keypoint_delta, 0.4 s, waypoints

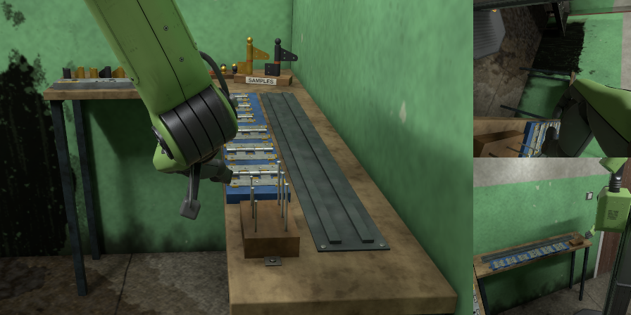R -38 286 647, 49 59 64, -83 8 55, 7, tips 17 31 106, 18 63 108, 6 44 74, -10 41 65. Base. Camera 406, 0 37 93, 100 0 0

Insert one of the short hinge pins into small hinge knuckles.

R518545478545443490560442493t500500499i500500500m500500500r500500500 B500500500
